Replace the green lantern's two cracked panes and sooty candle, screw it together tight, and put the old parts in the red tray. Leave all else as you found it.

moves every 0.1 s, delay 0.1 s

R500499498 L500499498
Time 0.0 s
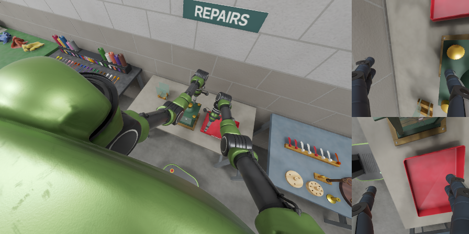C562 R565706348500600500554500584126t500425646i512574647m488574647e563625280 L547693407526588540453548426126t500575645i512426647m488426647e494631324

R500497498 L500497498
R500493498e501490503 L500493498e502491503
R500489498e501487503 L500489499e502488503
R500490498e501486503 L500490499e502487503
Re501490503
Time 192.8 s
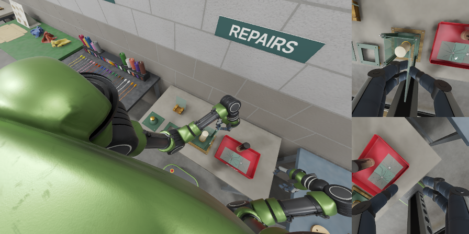C561 R643684251500600500527500404046t500468646i512531646m488531647e567654216 L573678325486599504583514446000t500504644i512491646m488491646e494646292

L499504500
L498505499
hold
hold
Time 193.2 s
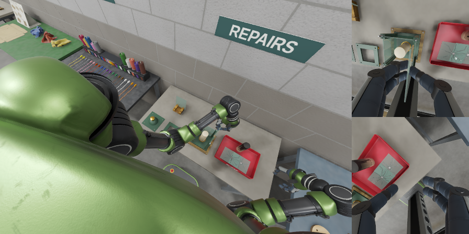C561 R643684251500600500527500404046t500468646i512531646m488531647e567654216 L573679325486599504583514447000t500504645i512491646m488491646e494646292

L499500500
L499499500
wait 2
L497504498502500498500
L495509496503499497500
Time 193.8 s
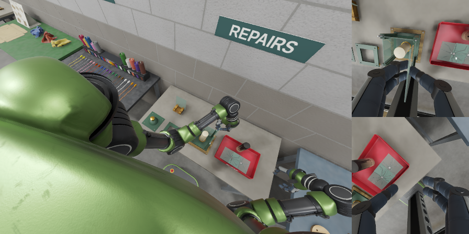C561 R643684251500600500527500404046t500468646i512531646m488531647e567654216 L573680325486599504583514447000t500504645i512491646m488491646e494647292

L494516494504499497500
L495521495
L496531496
L497541498502500499500
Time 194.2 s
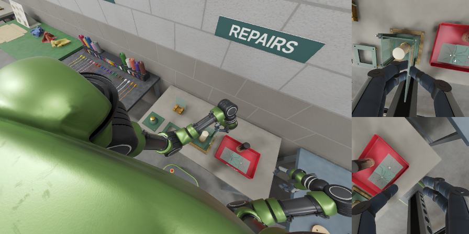C561 R643684251500600500527500404046t500468646i512531646m488531647e567654216 L572684324488599507584514448000t500504645i512491646m488491646e491648289

L498549499501500499500
L498553500
L498552500
L498549499
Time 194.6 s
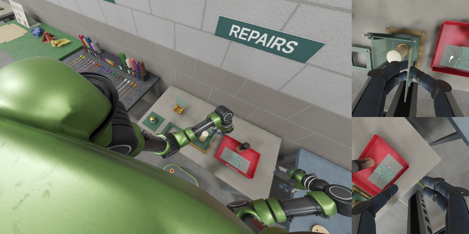C561 R643684251500600500527500404046t500468646i512531646m488531647e567654216 L572697324488599508584514448000t500504645i512491646m488491646e488650288

L498539499
L498529499
L498520500
L498514500
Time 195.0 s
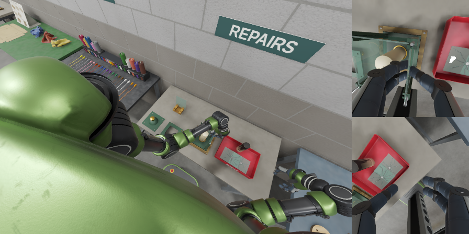C561 R643684251500600500527500404046t500468646i512531646m488531647e567654216 L572712324489599508584514448000t500504645i512491646m488491646e488650287

hold
hold
L499501499
hold
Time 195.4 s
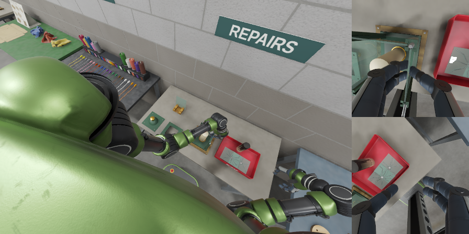C561 R643684251500600500527500404046t500468646i512531646m488531647e567654216 L572715324489599508584514448000t500504645i512491646m488491646e488650287

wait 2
Lt500475485i500525486m500525486
Lt500491496i500509496m500509496
Lt500501500i500499500m500499500
Lt500502500i500498500m500498500
Lt500503500i500497500m500497500
Lt500504500i500497500m500497500
Lt500515500i500488500m500488500
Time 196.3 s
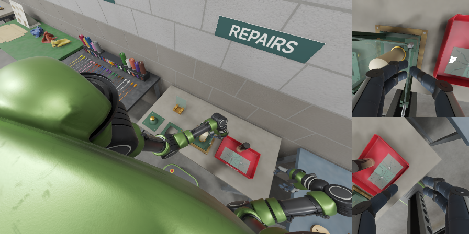C561 R643684251500600500527500404046t500468646i512531646m488531647e568654216 L572715324489599508584514448002t500507645i512489647m488488647e488650287

Lt500522500i500481500m500481500
Lt500520500i500484500m500484500
hold
hold
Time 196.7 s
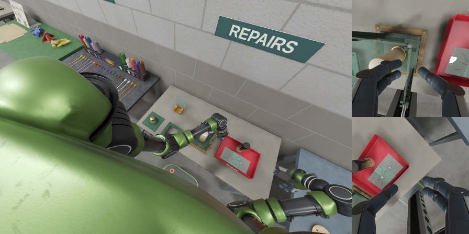C561 R643684251500600500527500404046t500468646i512531646m488531647e567654216 L572715324489599508584514448036t500526645i512473647m488473647e488650287

Lm500499500
L499496500
L499482500
L498464501
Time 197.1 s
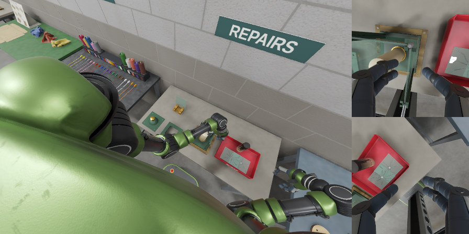C561 R643684251500600500527500404046t500468646i512531646m488531647e567654216 L572715324489599508584514448045t500531645i512470647m488469647e488650287

L498448503500504500500
L497442506501509499500
L495450512503523496500
L492463519506537493500
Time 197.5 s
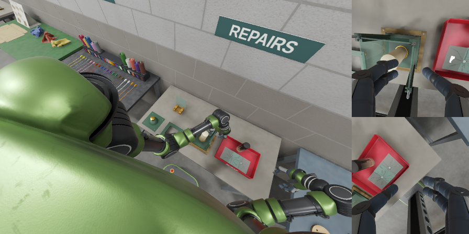C561 R643684251500600500527500404046t500468646i512531646m488531647e567654216 L572702325490599508583513445045t500531645i512470647m488469647e488650288

L490476525511548489500
L488482531516552486500
L487487536520553486500
L487489539524552487500
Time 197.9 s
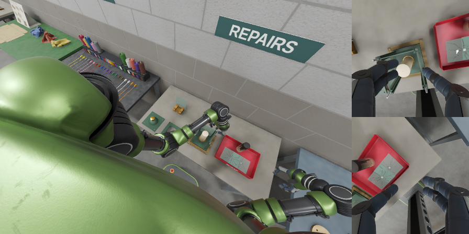C561 R643684251500600500527500404046t500468646i512531646m488531647e567654216 L570693332505598519555514417045t500531645i512470647m488469647e486650289

L488493536526552490500
L489495531528552494500
L491497527529552499500
L492498526530552504500
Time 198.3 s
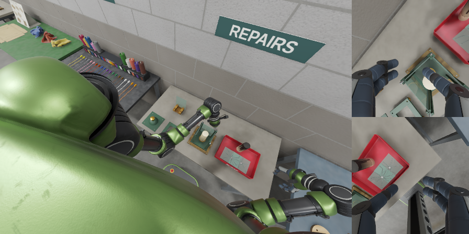C561 R643683251500600500527500404046t500468646i512531646m488531647e568654216 L567690343531589534508533406045t500531645i512470647m488469647e482651289

L492499526530551509500
L491499528529551514500
L491498530527551518500
L491498531525550521500
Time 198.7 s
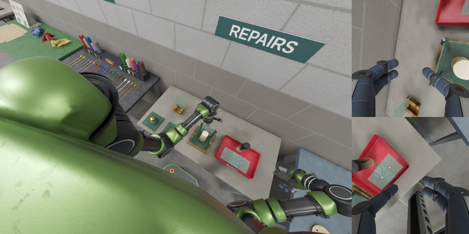C561 R643684251500600500527500404046t500468646i512531646m488531647e568654216 L565690352546580539459558430045t500531645i512470647m488469647e481651289

L491498532522550524500
L491499533520550526500
L491499533517551527500
L492500532514551528500
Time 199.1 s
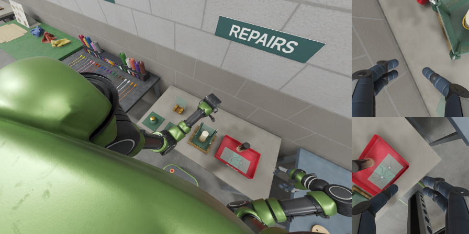C561 R643684251500600500527500404046t500468646i512531646m488531647e568654216 L563689362547581534420556477045t500531645i512470647m488469647e485650293

L492500531511552528500
L493501529508552528500
L493502528505553527500
L493503527503554526500
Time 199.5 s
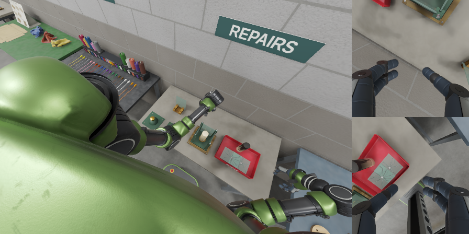C561 R643684251500600500527500404046t500468646i512531646m488531647e567654216 L561690371538590522410531531045t500531645i512470647m488469647e490646298

L493505528501555524500
L492507530499556522500
L492511533497557519500
L492516534496557517500
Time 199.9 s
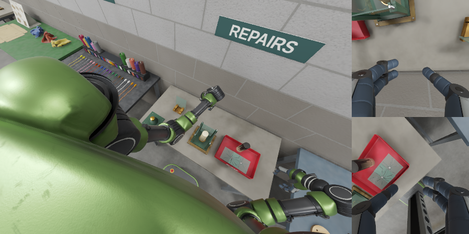C561 R643684251500600500527500404046t500468646i512531646m488531647e567654216 L559692379521598506436509577045t500531645i512470647m488469647e495642304

L492522532496558513500
L493525527497558510500
L494526523498556507500
L495525519499551504500
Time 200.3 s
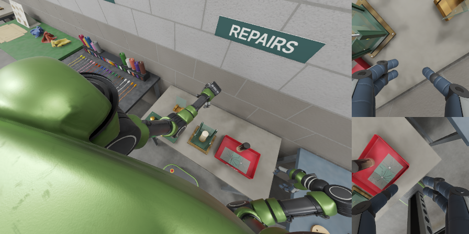C561 R643684251500600500527500404046t500468646i512531646m488531647e567654215 L557698388504600492490508599045t500531645i512470647m488469647e497638312

L495520515499542502500
L496515510500531501500
L497508506500519500500
hold
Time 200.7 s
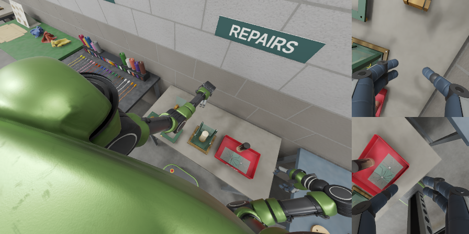C561 R643683251500600500527500404046t500468646i512531646m488531647e567654215 L556704394496599490537510592045t500531645i512470647m488469647e497635316

hold
hold
hold
hold
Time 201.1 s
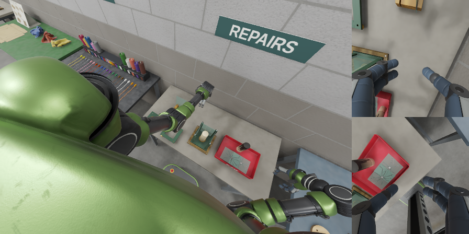C561 R643683251500600500527500404046t500468646i512531646m488531647e567654215 L556706394495599491544510589045t500531645i512470647m488469647e496635317

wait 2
B499503499
B498511498
B496523495
L496500501 B493536492
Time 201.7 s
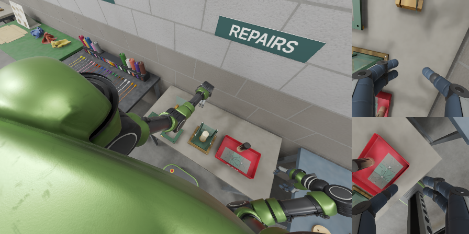C561 R642684252500600500527500404046t500468646i512531646m488531647e566654216 L555706395495599491544510589045t500531645i512470647m488469647e495635317

B491548489
B490557487
B489563486
B488566485
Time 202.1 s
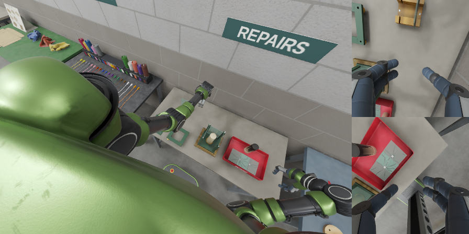C561 R642683252500600500527500404046t500468646i512531646m488531647e569654215 L555706395495599491544510589045t500531645i512470647m488469647e498635316

L501499499 B488567484
B488565484
B489560486
B490553488
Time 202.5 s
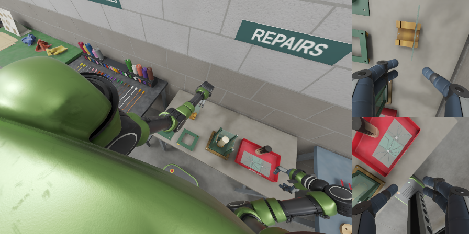C561 R643683251500600500527500404046t500468646i512531646m488531647e571654214 L556706394495599491544510589045t500531645i512470647m488469647e499635316

B492545490
B494534492
B496522495
hold
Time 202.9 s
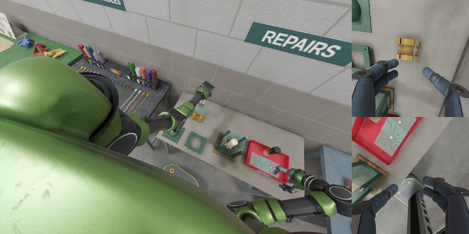C562 R644683251500600500527500404046t500468646i512531646m488531647e571654214 L557706394496599491544510589045t500531645i512470647m488469647e500635316

hold
hold
hold
hold
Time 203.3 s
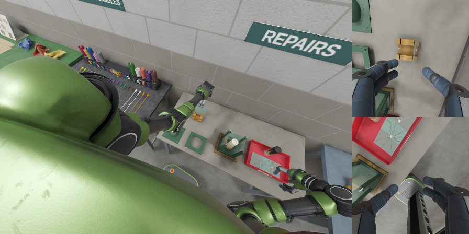C561 R643684251500600500527500404046t500468646i512531646m488531647e567654216 L555706395495599491544510589045t500531645i512470647m488469647e496635318

hold
hold
hold
hold
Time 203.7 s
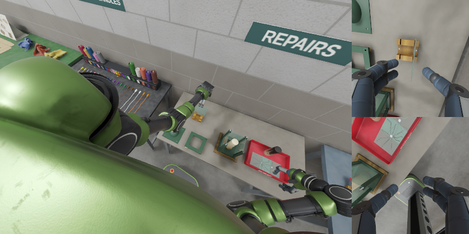C561 R643683251500600500527500404046t500468646i512531646m488531647e568654215 L556706394495599491544510589045t500531645i512470647m488469647e497635317

hold
L498510501499500501500t500496500i500504500m500504500
L495520504498500501500t500495500i500505500m500505500
L493528505497500501500i500505500m500505500
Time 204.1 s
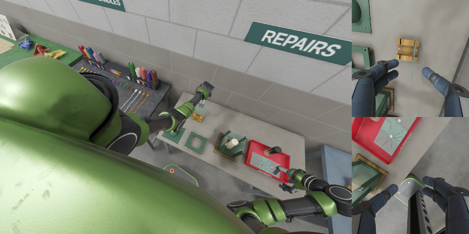C561 R643684251500600500527500404046t500468646i512531646m488531647e567654216 L555707395495599490544511589042t500530645i512471647m488471647e496635318

L494528505t500495500i500505500m500505500
L496525503t500495500i500505500m500505500
L498520501i500505500m500505500
L499513500t500496500i500505500m500505500
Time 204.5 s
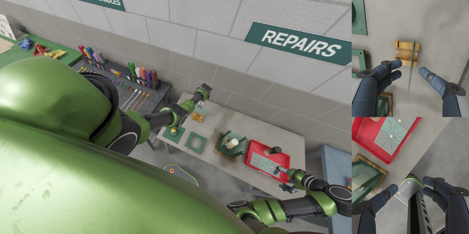C561 R643683251500600500527500404046t500468646i512531646m488531647e568654215 L554716396494599488544514589030t500524645i512477647m488477647e499630322

L499507499t500496500i500505500m500505500
Lt500496500i500505500m500505500
Lt500496500i500505500m500505500
Lt500496500i500505500m500505500
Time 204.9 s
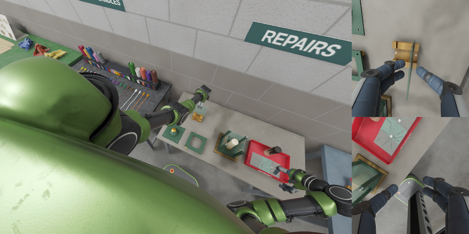C561 R643683251500600500527500404046t500468646i512531646m488531647e567654215 L554718396494599488544513589019t500519645i512483647m488483647e500628324

Lt500496500i500505500m500505500
Lt500496500i500505500m500505500
Lt500496500i500505500m500505500
Lt500496500i500505500m500505500
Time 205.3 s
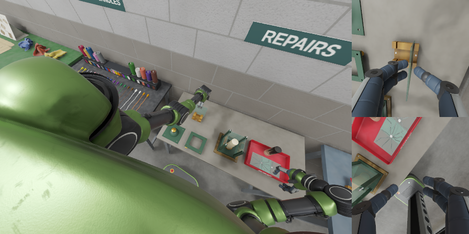C561 R643683251500600500527500404046t500468646i512531646m488531647e567654215 L554718396494599488544513589009t500515645i512488647m488488647e500628324

Lt500496500i500505500m500505500
Lt500496500i500506500m500506500
Lt500496500
Lt500494497i500505497m500506497
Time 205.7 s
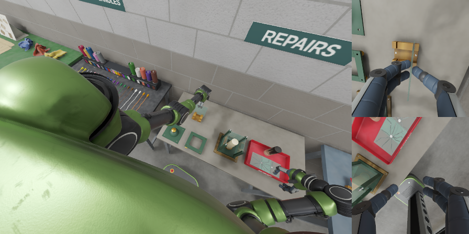C561 R643683251500600500527500404046t500468646i512531646m488531647e567654215 L554718396494599488544513589000t500511646i512494647m488494647e500628324

Lt500479488i500516491m500516491
Lt500467477i500526483m500526483
L498496499t500465474i500529481m500529481
L499486500
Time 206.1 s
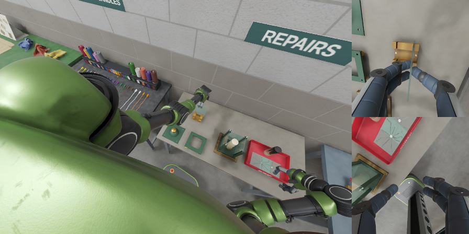C561 R643683251500600500527500404046t500468646i512531646m488531647e567654215 L554719396494599488544513589000t500508644i512495646m488495646e500628324

L499473499t500467476
L501462498
L502455495
L505447490
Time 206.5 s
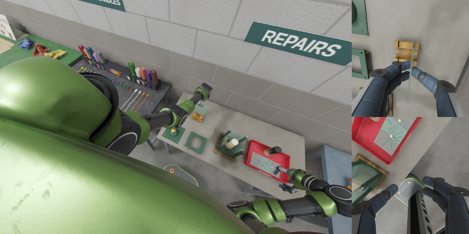C561 R643683251500600500527500404046t500468646i512531646m488531647e567654215 L554711396494599488544513589000t500508644i512495646m488495646e498631321

L507442484
L510438478501500500500
L513439472
L518443465501501500500
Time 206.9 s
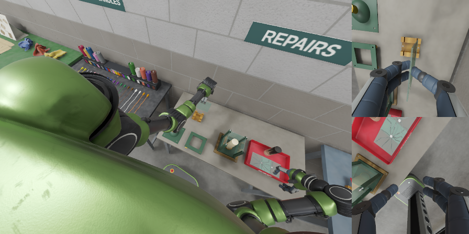C561 R643683251500600500527500404046t500468646i512531646m488531647e567654215 L557695392494599489544512589000t500508643i512495646m488495646e497635316

L522449459501500499500
L526458453
L528466450
L528472450
